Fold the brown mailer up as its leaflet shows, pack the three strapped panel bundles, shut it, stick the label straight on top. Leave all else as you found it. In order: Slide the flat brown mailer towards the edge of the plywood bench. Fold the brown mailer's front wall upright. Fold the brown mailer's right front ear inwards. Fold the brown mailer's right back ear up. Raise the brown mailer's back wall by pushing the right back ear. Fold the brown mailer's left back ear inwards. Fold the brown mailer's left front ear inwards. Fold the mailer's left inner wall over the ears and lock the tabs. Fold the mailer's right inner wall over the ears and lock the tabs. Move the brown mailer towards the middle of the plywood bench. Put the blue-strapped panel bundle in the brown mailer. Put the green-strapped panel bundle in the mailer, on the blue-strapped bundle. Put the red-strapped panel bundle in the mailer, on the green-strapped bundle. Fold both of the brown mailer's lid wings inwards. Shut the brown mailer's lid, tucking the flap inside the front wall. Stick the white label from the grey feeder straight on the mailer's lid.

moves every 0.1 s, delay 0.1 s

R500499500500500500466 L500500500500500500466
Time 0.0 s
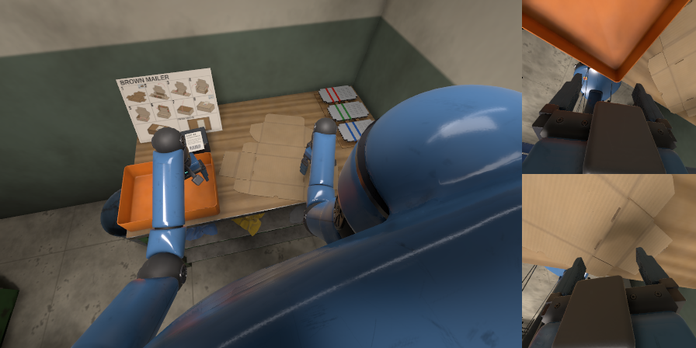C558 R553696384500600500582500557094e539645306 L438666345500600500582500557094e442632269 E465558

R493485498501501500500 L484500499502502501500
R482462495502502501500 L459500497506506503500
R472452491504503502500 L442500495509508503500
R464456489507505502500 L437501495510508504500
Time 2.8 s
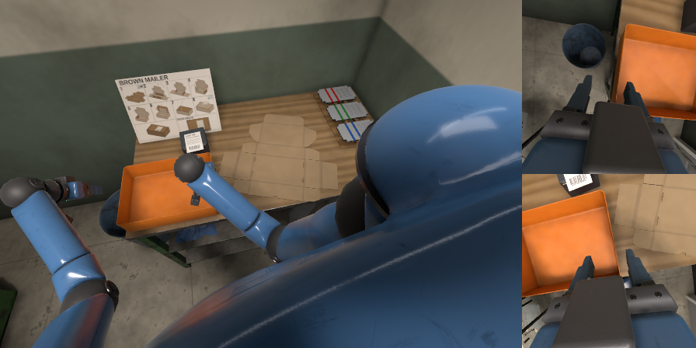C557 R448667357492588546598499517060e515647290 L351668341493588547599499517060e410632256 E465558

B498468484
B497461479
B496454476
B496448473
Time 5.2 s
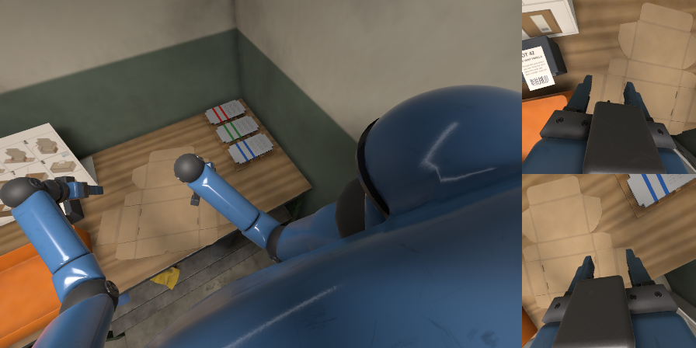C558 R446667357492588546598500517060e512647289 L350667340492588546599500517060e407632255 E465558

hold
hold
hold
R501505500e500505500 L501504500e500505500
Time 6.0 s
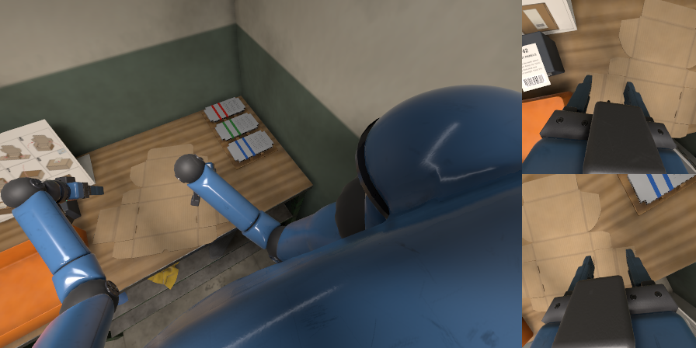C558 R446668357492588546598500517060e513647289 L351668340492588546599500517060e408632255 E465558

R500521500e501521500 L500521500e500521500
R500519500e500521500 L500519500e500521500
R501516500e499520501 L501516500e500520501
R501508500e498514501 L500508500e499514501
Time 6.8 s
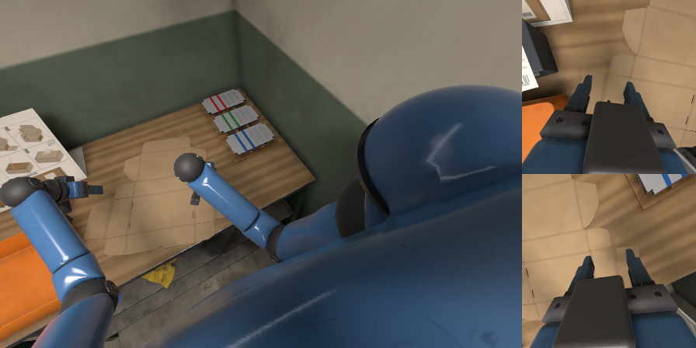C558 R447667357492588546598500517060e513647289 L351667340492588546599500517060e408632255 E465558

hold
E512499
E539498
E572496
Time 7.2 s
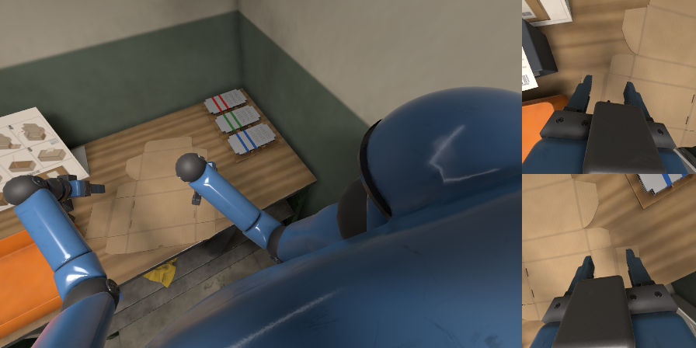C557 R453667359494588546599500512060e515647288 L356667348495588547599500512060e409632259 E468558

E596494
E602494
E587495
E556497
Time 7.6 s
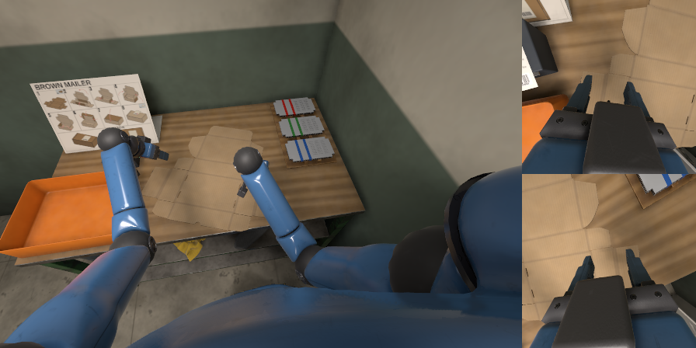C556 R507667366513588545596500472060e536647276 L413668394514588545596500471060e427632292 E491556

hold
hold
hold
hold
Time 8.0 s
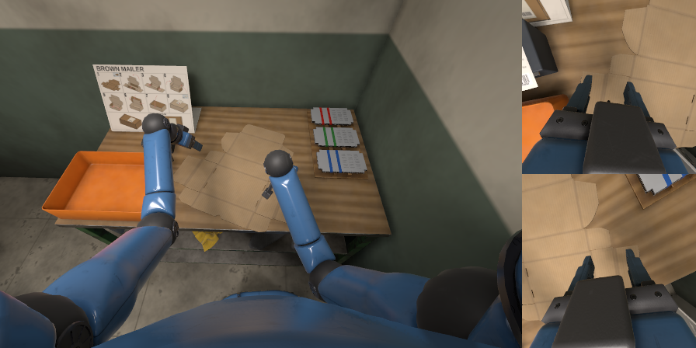C556 R519667364518588543593500462060e539647272 L429668401518588543592500462060e433632298 E497556

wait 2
R511518507501500499460 L499517513501500499460
R521535515503500499460 L498534526503500499460
R524541517503501499460 L497540529503500499460
R522539515503501499460 L497539526503500499500
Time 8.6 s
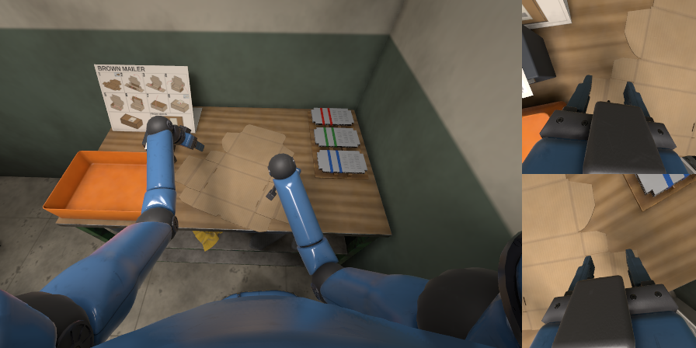C556 R525677368519587545593500462046e542648270 L429677408519587545592500462060e431627305 E497556

R516537509503500499461 L497536517503500499460
R509534503503500499500 L497533508503500500461
R503529497 L496528500502500500500
R500523494 L497524495
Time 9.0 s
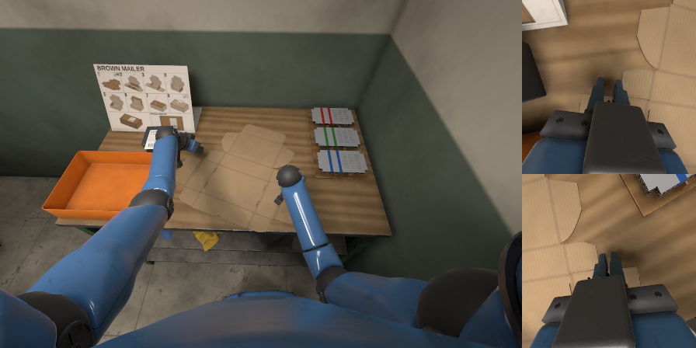C556 R531693371521585548592500461000e544649267 L428693415520585548592500461016e430620311 E497556

R497514491499500501500 L496515492499500501500
R496505490497500502500 L495506488497500502500
R498504490495497502500 L494504480495497502500
R501504493495494501500 L493504472495494501500
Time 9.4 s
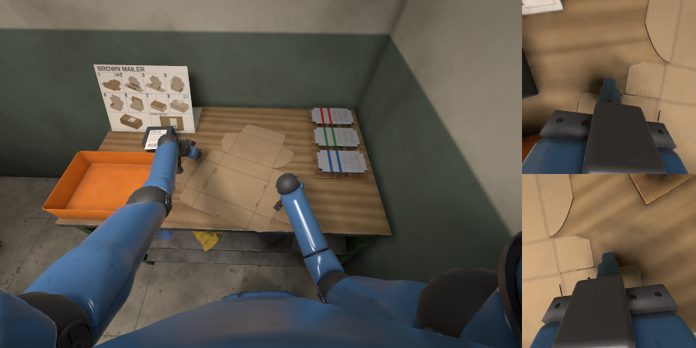C556 R530697369519586547592501462000e544649265 L426697411519586547592501462000e429624307 E497556

R504504494494491501500 L493504463494491501500
R507504494492490502500 L493504457493489502500
R508504496492489501500 L494504455492489502500
R508504497493489501500 L496504455493489502500
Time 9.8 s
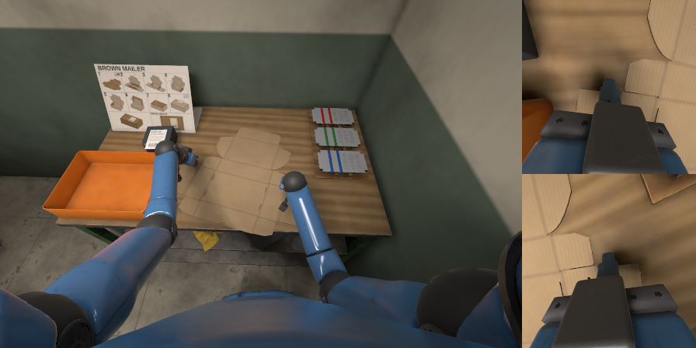C556 R532697368510590542597501475000e546649266 L424697396511590542597500475000e433637292 E497556

R507504498493489501500 L497504455492489501500
R506504499493489500500 L497504455492489501500
R505504500493489499500 L497504455493489501500
R504504500493489499500 L499504455493489500500
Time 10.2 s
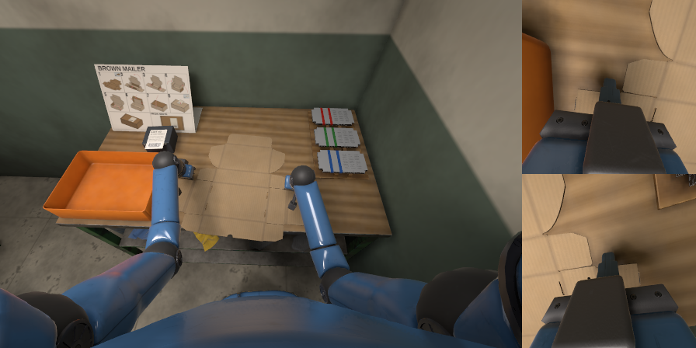C556 R533698368502594535600501492000e546649270 L421698378503594535600500491000e436645277 E497556

R503504500493489499500 L500504455492489500500
R502504501493490499500 L500504455492489500500
R501504501494491499500 L501504460493490500500
R501504501496492499500 L502504466494491499500
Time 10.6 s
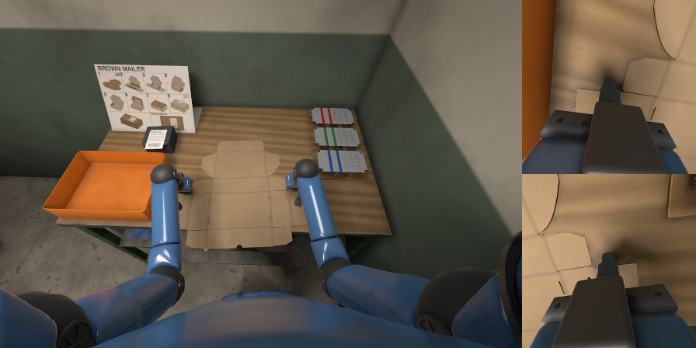C556 R533698368498597525600501507000e546647275 L421698360498596527600500507000e438649265 E497556

R501504501497493499500 L502503474495493499500
R500504501498495499500 L501503481496496500500
L501503489497498500500
hold
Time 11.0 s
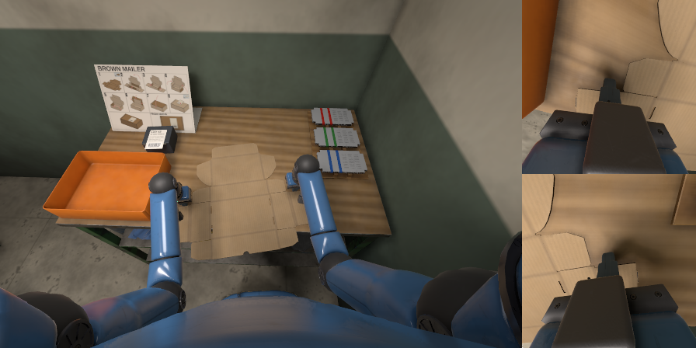C556 R532698368497598521599500516000e546647277 L421698351497597522599500515000e439650260 E497556

hold
hold
L500503499
R501503504 L500503501 B498500500
R500503507 L500503504 B495500500
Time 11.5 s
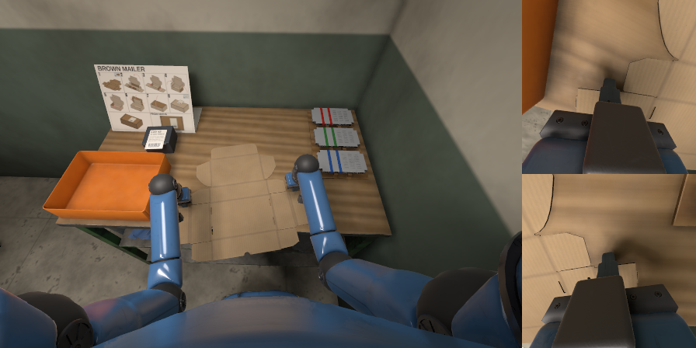C556 R532698368497598521599500516000e546646277 L421698350497598521599500516000e439650260 E497556

R500503510 L500503507 B492501499
R500503513 L500503509 B490501499
R500503515 L500503511 B488501499
R500503516500499500500 L500503513 B486501499
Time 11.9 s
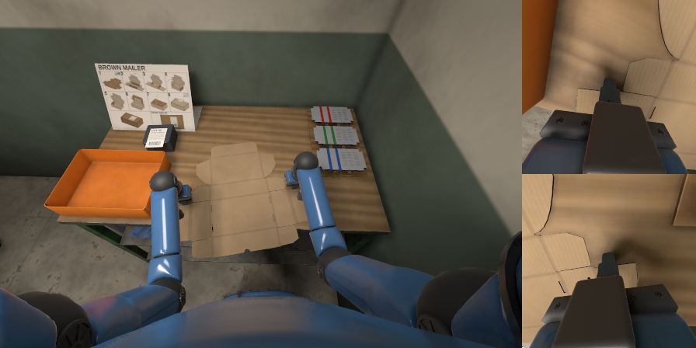C556 R532698372497598520599500516000e545645281 L421698354497598521599500516000e438649264 E497556

R501503517 L500503513 B485501499
R501503517 L500503513499499500500 B486501499
R501503516 L500503512 B486501499
R501503515 L500503512 B487501499
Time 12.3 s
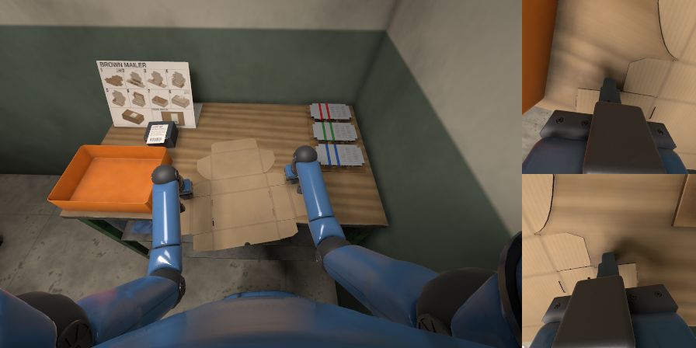C556 R532698378496598520599500517000e545642288 L421698360496598521599500517000e438647270 E497556

R501503513 L500503511 B489501500
R501503511 L501503508 B491501500
R501503509 L500503506 B493501499
R501503506 L500503503 B495501499
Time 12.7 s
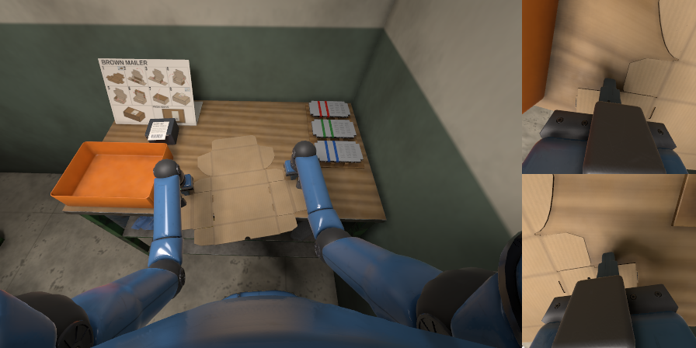C556 R532698383496598520599500517000e544640292 L421698365496598521599500517000e437646274 E497556

hold
R501503502 L500503500
hold
hold
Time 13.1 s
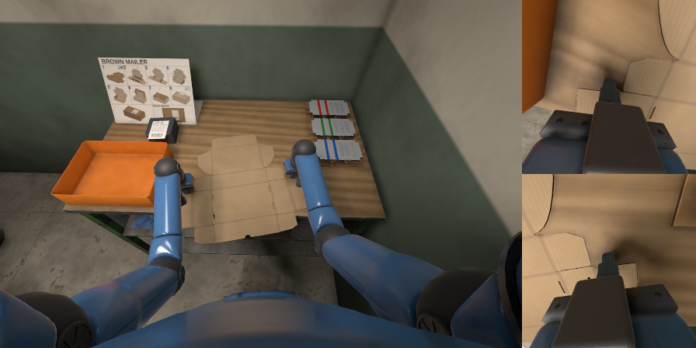C556 R532698384496598520599500517000e544640293 L421698365497598521599500517000e437646275 E497556

R489486500498499499540 L502483501501509503540
R477473498495496499540 L505468499502518506540
R469471493495491498540 L509466494504520507540
R466477484496487498540 L514475485505519508540
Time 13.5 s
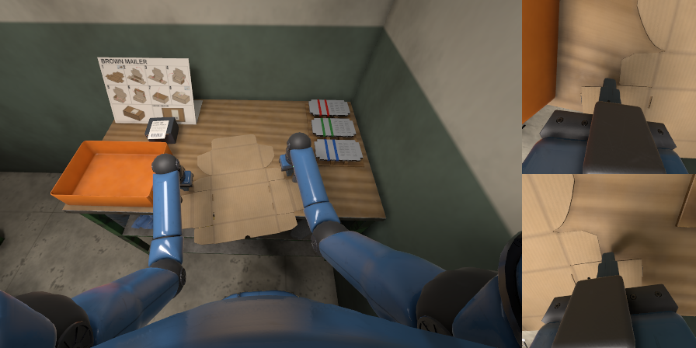C556 R523690382497599515597500523000e541638294 L423688364495597525600507496000e438647271 E497556

R462483476496485498540 L522481473506520509540
R460488472496484498540 L528486464506522510540
R459494469496483498540 L533493459506523511540
R460500469495484498540 L536498457506523510540
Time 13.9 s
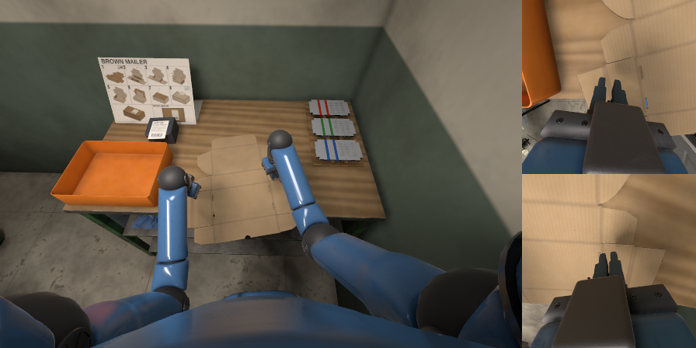C556 R506684371498600508589498546022e534639292 L435682350490593537591523466029e442651252 E497556

R465507472495485498540 L538502456506523510531
R472513477496485498540 L539505457506524511500
R480518484496486499540 L542508460506527514500
R487520490497488499529 L544511463506529517500
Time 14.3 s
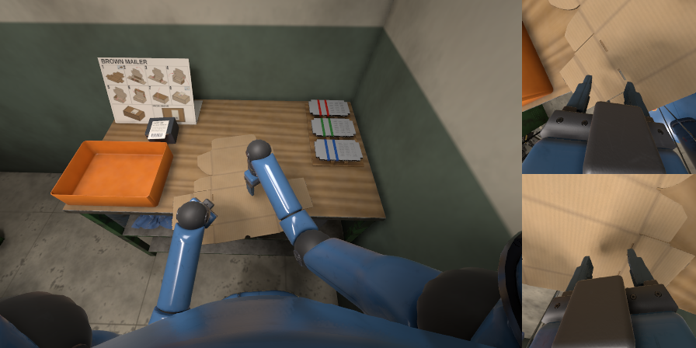C556 R493690361500600501576499565080e530639289 L452684331490587549567542439060e438650227 E497556

R494520495498493500500 L545515467506530519500
R498519499 L544517471505530520500
R500515501500500500500 L537515477504525517500
R500510500 L526511483503518512500
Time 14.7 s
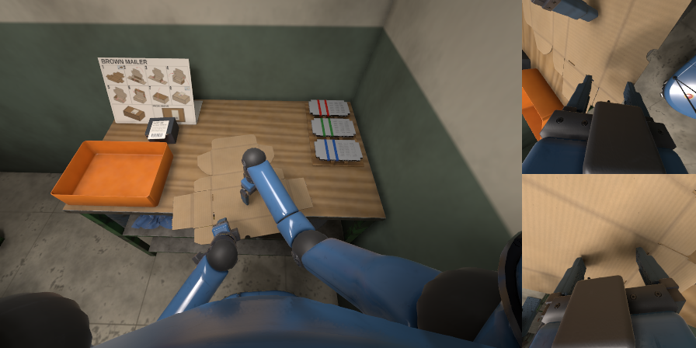C556 R492698359500600500572500570094e529639289 L470690318489579560522561424060e424647223 E497556

R500508500 L514507491502509506500
R500509500
L501500501
hold
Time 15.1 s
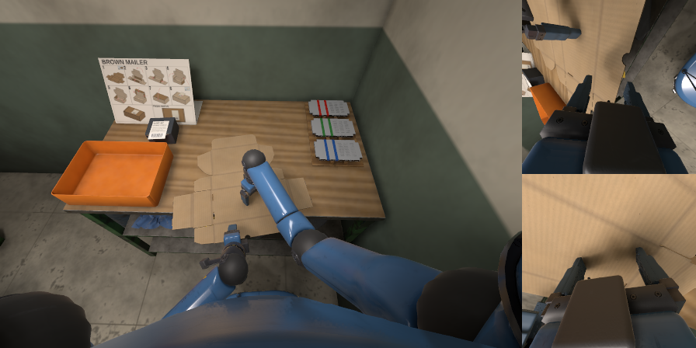C555 R491698360500600500572500570094e528639290 L473691316489577563513564424060e421647225 E497556

hold
hold
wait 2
L499501502
L499501503
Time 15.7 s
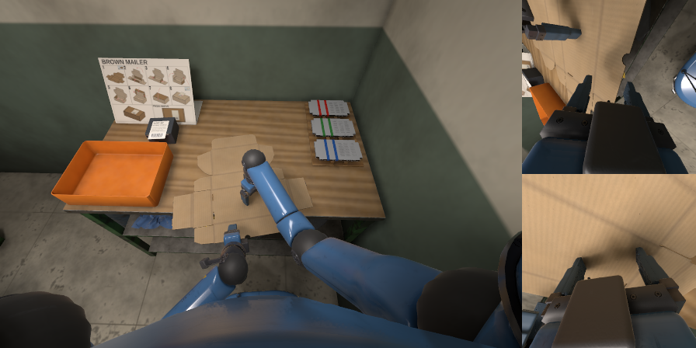C556 R491698360500600500572500570094e529639290 L473691316490577563513563424060e422647225 E497556

hold
hold
hold
L498512511500501500500
L497523520501501500500
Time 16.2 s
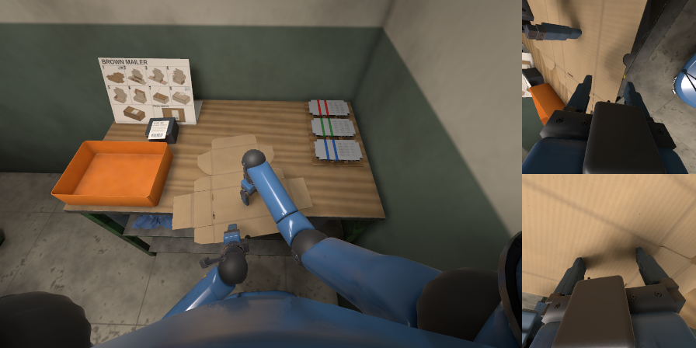C556 R491698360500600500572500570094e529639290 L473692317490577563513563424060e423647225 E497556

L496524520501500500500
L497518517
L498504513499500500500
L498491510497500500500
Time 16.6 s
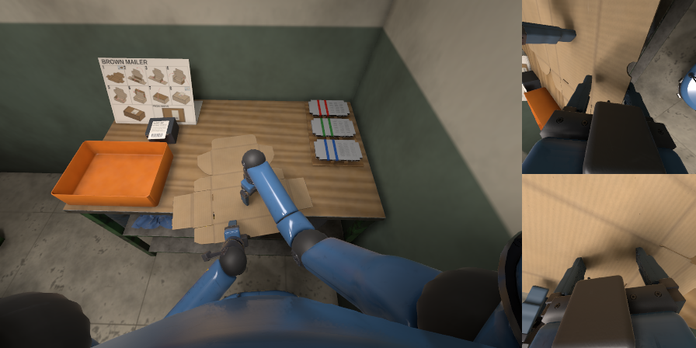C556 R491698360500600500572500570094e529639290 L472701325490577563512564424061e428648226 E497556

R501510499 L498480512491500499500
L498475516485499497500
L498480521477499495500
L499488523471500495460
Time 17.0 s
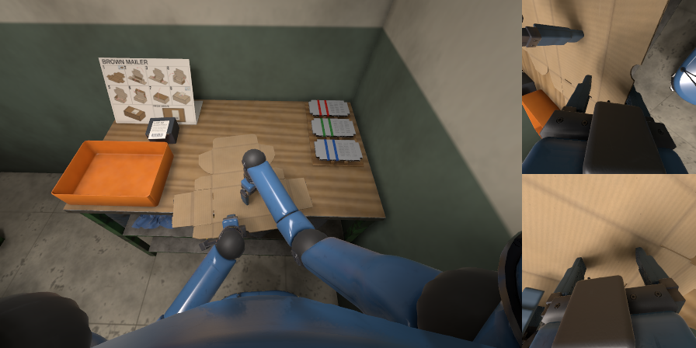C555 R492698361500600500572500569094e529639290 L471693329492587548514549414061e437651235 E497556

L499494516476500496460
L500498508483500497460
L500501502487500498500
L500501501488500498460
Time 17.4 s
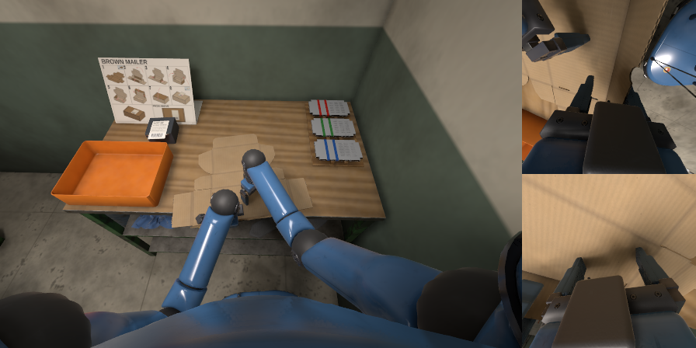C556 R491698360500600500572500569094e529639290 L471691333497598518515518403040e445651251 E497556

L500502501487499498468
L500502502488499498500
L499501502493500499500
hold
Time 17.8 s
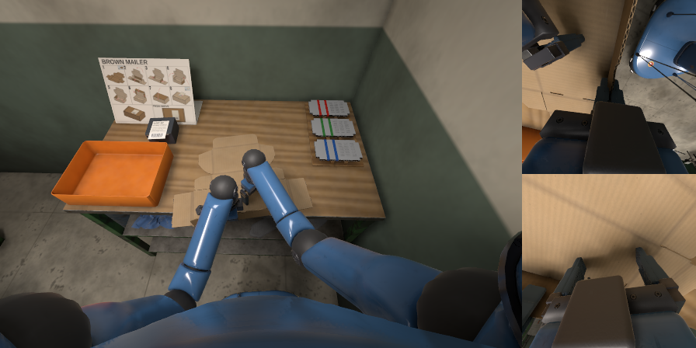C556 R491698360500600500572500569094e529639290 L471691333500600501516501401007e447650258 E497556

L500501501499499500500
hold
hold
R513505497500515502460
R525500496500530504460
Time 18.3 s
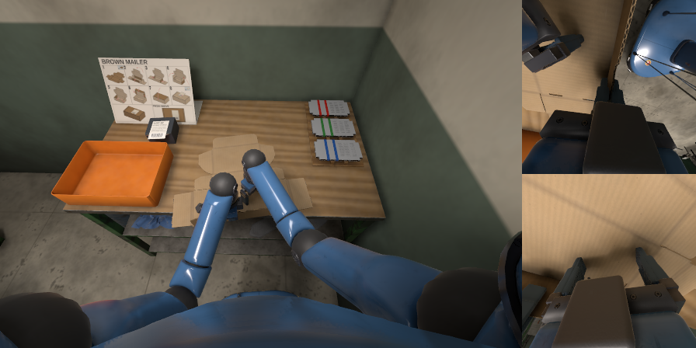C556 R492698360499600501574500567094e530640289 L471691333500600501515501401007e447650259 E497556

R531496495500537505460
R531492495500538506500
R529490496501538505460
R529491496501538505460
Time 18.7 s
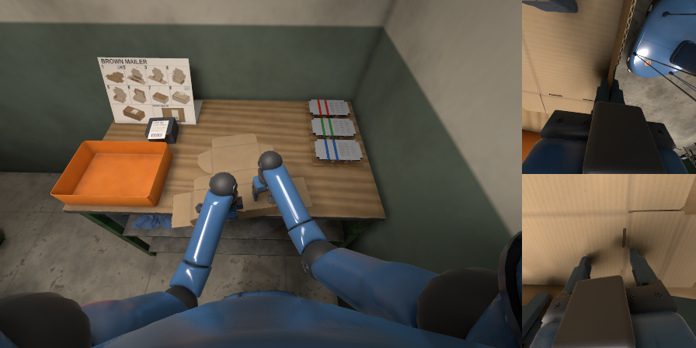C556 R504695358492600504598507518058e538645280 L471691333500600501516501401007e447650258 E497556

R531494495499537506460
R533496494497536506460
R535498493496536507460
R537500491496537507500
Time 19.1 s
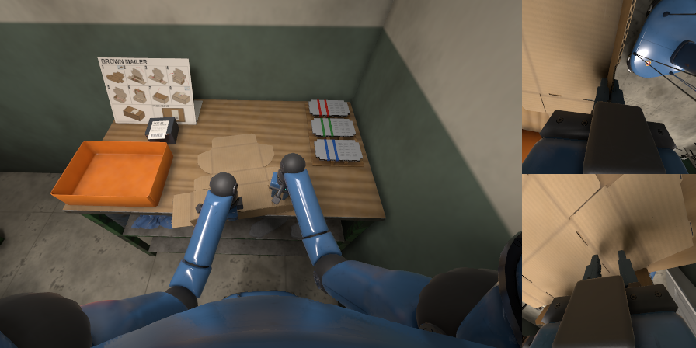C556 R518693355486599508591516462020e545648273 L471691333500600501516501401007e447650258 E497556

R536501485496535507500
R532501479497531507500
R526502474498519505500
R519502471499506504500
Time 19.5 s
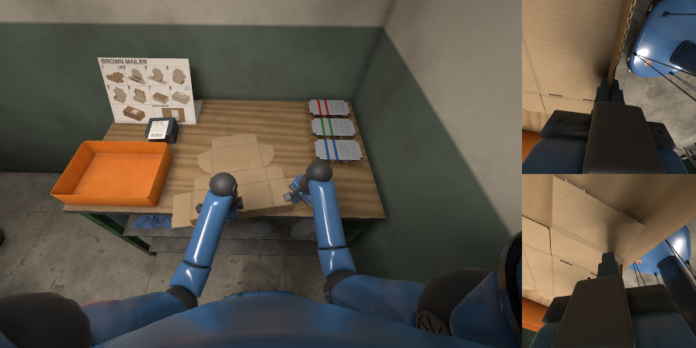C556 R533693348480597511560521423000e549650261 L471691333500600501516501401007e447650258 E497556

R508502471499501503500
R497503472499500503500
R489504477499499503500
R483504483499499503500
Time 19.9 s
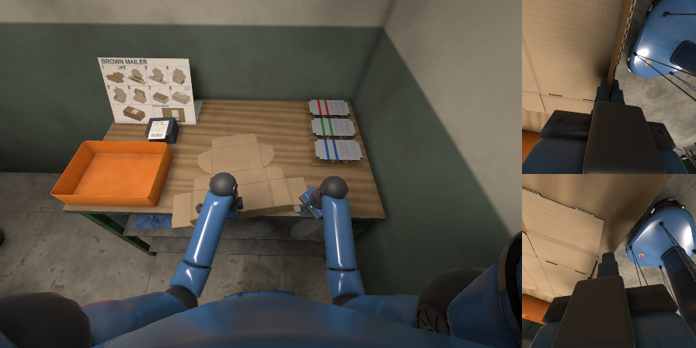C556 R536694335475596511557523421000e550651249 L471691333500600501516501401007e447650258 E497556

R479504491499500503500
R477503498499500503500
R482502505499500504500
R489501513499500504500
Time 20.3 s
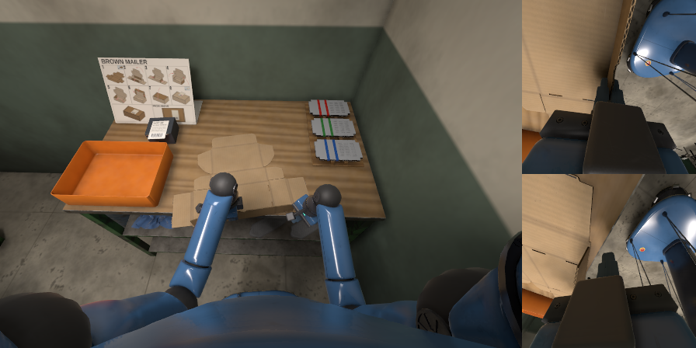C556 R527696332471595509557525421000e550651249 L471691333500600501516501401007e447650258 E497556

R495501523499500503500
R497500531499499503500
R492499533499499504500
R484499531498500505500
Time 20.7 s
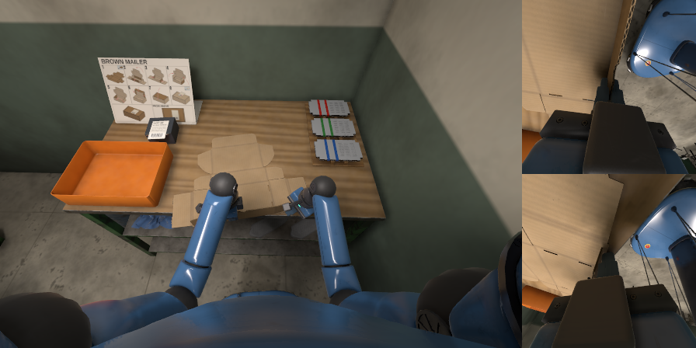C556 R524696343466594507556526421000e549650261 L471691333500600501516501401007e447650258 E497556

R476500524498500506500
R470499517498500506500
R467499508497499506500
R466499499496498506500
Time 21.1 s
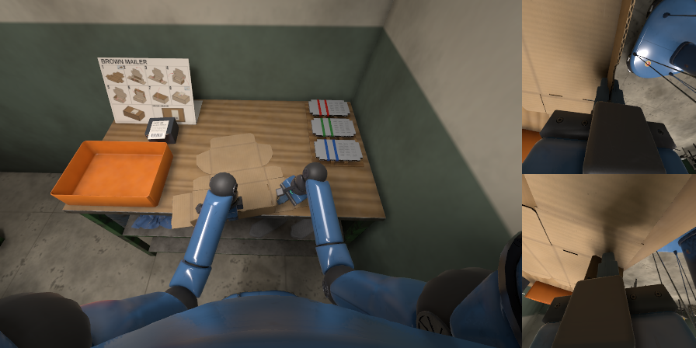C556 R513696352458591503554528420000e547648272 L471691333500600501517501401007e447650258 E497556

R468500489496498506500
R472500482495498506500
R480500480495498505500
R488497486497499504500
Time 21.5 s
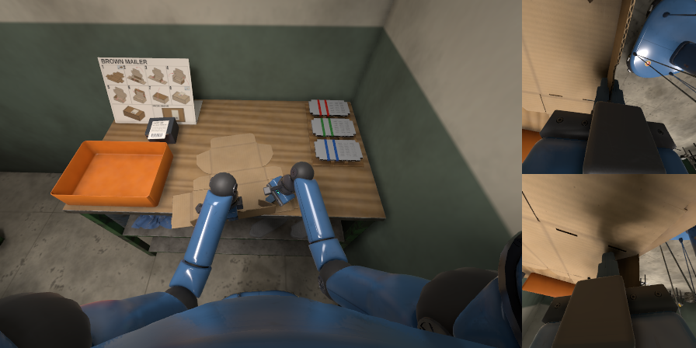C556 R500696347450587496554527420000e545648271 L471691333500600501517501401007e447650258 E497556

R499487507499501504500 L500501499
R510476530500504504500 L500502499
R517473541499505504500 L500503499501500500500
R522476541498505504500 L500504498504500500500
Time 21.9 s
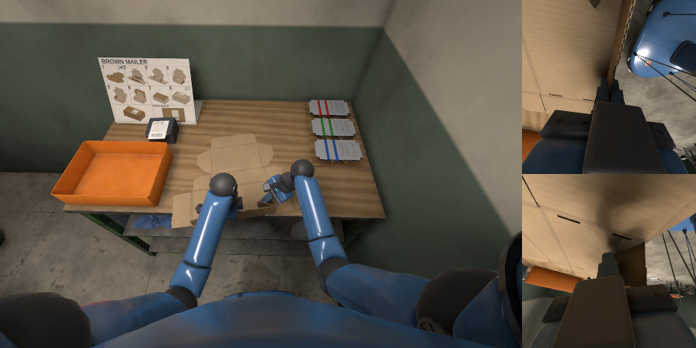C556 R501689354445583496550529418000e546646279 L471691333500600501516501401007e447650257 E497556

R528481540497506504500 L500505498505500499500
R532485538496506503500 L500507498505500499500
R532492536496506503500 L500507498505500499500
R530501534497506503500 L500508498504500499500
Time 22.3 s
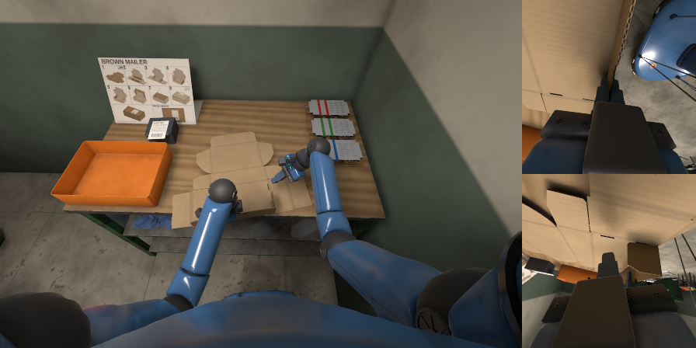C556 R513681371440580497541527413000e550639295 L470691332500599511516511402007e445651252 E497556

R528512534502506504500 L500508498504500499500
R526519533508506505500 L500508499504500500500
R521519526509506504500 L500508499
R516516519507505503500
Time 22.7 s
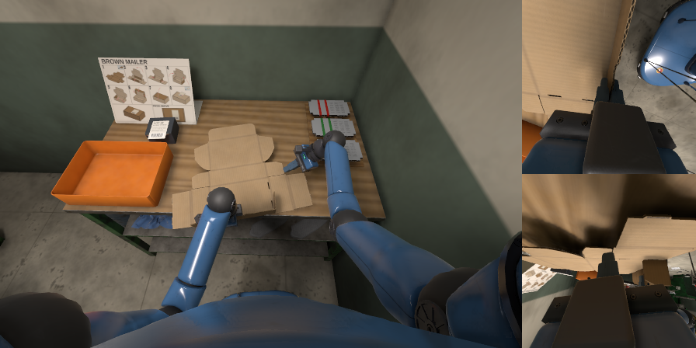C556 R526686384434575506531534411000e556633303 L471692331501598519516518403007e443651247 E497556

R508510511
R503504505502501500500
hold
hold
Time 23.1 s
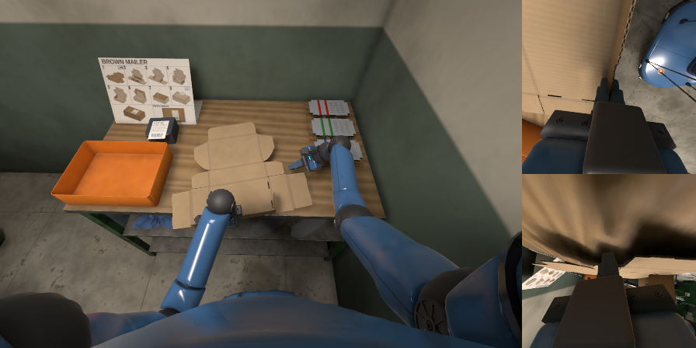C556 R529690388433573512527539412000e558633303 L471692331501598519516518403007e443651247 E497556

hold
hold
R499501502
hold
R499501502
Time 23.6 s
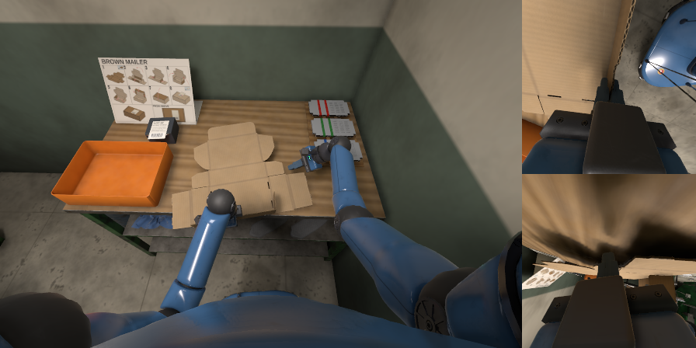C556 R529690389433573512527539412000e557633304 L471692331501598519516518403007e443651247 E497556

hold
hold
hold
R491506504502499500500
R482511506503498500500
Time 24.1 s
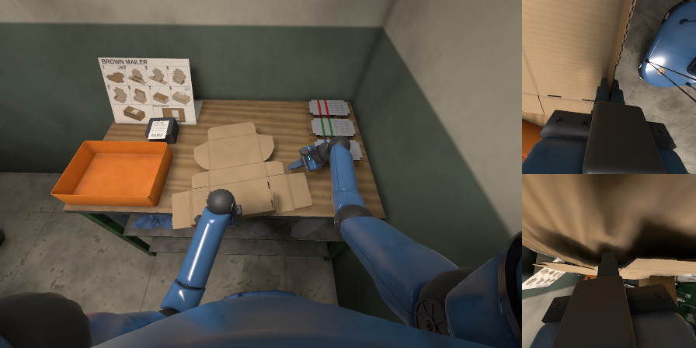C556 R528690389433573513527540412000e557632304 L470692331501598519516518403007e443651247 E497556

R478508503502498500500
R479502500
R483496497
R485491494500500500500
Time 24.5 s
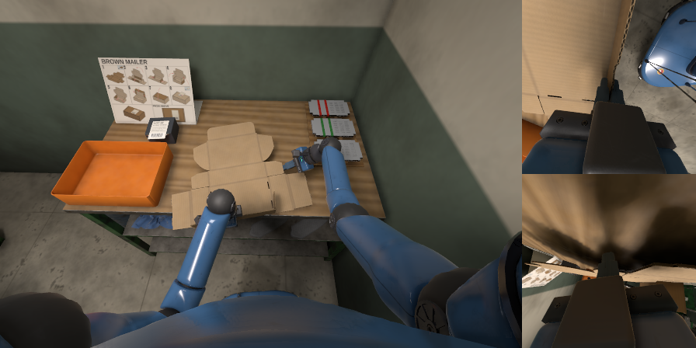C556 R520692390433573514529543414000e553633304 L470692331501598518518518403007e443651247 E497556

R488485492
R490479493
R489477494
R486479494498500500500
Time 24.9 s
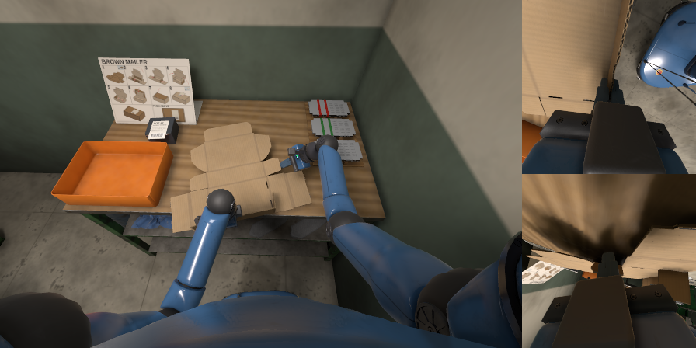C556 R515684387433573514529543414000e552636299 L471692331501598518519518403007e443651247 E497556

R479492495491502501500 L500504503496503501500
R471506497484504501500 L500503504493502501500
R468515499483505501500 L500502505491502501500
R469517501486506501536 L500502505491502501500
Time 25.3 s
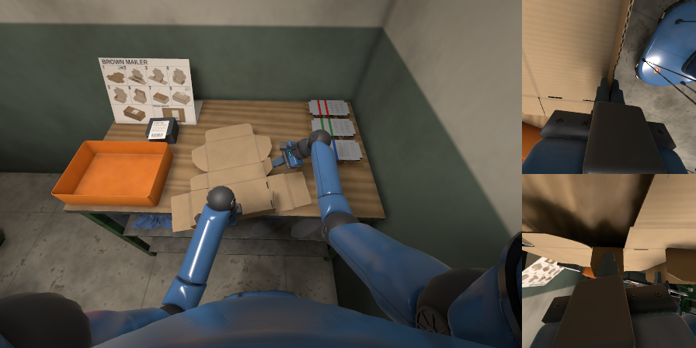C556 R505682385433574505525529408000e547633303 L470692332501599512518512402007e445651252 E497556

R471520500488507500500 L501502504492502501500
R475522499489508500500 L501502503493502500500
R482521498492507500500
R490516498495505500500
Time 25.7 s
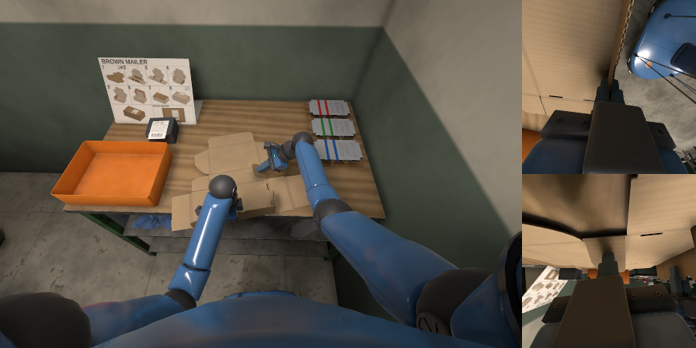C556 R493691384433574499515511402000e542629308 L471691332500600501518501402007e447650258 E497556

R495509499 L501504501500502500500
hold
hold
hold
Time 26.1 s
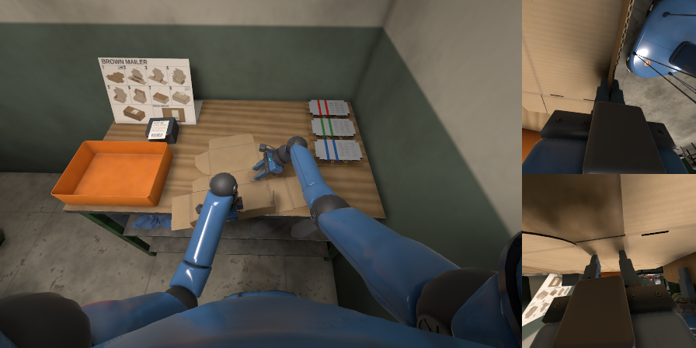C556 R491694384433574499511509401036e542628309 L471691333499600501518501402007e447650258 E497556

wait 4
R501501500
hold
hold
hold
